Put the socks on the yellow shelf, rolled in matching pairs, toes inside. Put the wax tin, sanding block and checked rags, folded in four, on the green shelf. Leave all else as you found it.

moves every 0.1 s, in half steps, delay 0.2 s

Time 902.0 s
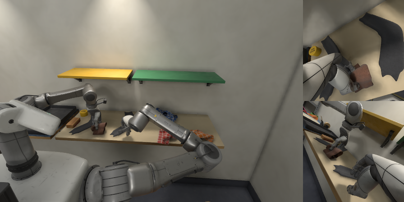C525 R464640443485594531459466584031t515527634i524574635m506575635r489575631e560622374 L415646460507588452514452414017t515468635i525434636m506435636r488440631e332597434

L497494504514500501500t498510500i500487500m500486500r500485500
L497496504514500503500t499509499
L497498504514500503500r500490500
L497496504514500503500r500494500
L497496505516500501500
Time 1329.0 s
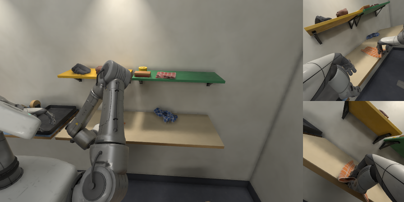C525 R427650443506588546511453588000t516537635i525553635m507552636r489551632e464543401 L357625431527596505452517414042t514478634i525420636m506420635r489420631e268566351

Rt505536483
Rt504535482m499489494
Rt504535482i494480490
Rt504535482i494480490
Rt504534483
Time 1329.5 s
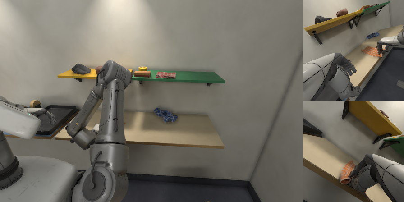C525 R427650443506588546511453588000t517543634i526553635m506553635r489551632e464543401 L357625431527596505452517414042t514478634i525420636m506420635r489420631e268566351

Rt504534483i495479490
R504494501t504534483 L502496498
R507480506496502499500t504534483 L504490499500498498500
R508464512494502501500t504535482 L505484497499496496500
R511450517491500502500t504535482 L507480495499496496500
R512440519491500502500t504534482e547454461 L509476496499494496500
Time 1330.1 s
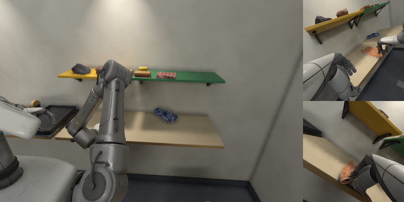C525 R428647444507589545511455589000t517543634i525554636m505552635r489551632e468540398 L358624431528596505453518413042t514478634i525420636m506420635r489420631e268566351

R516434520491500502500t504534482e546454457 L509474498499492494500
R517434516492500500500t504534482 L509476498499494494500
R517438508494500501500t504534482 L511478496499494494500
R520442502496500501500t504534482 L513478497497494493500
R525444497t504534482 L515478495499496494500
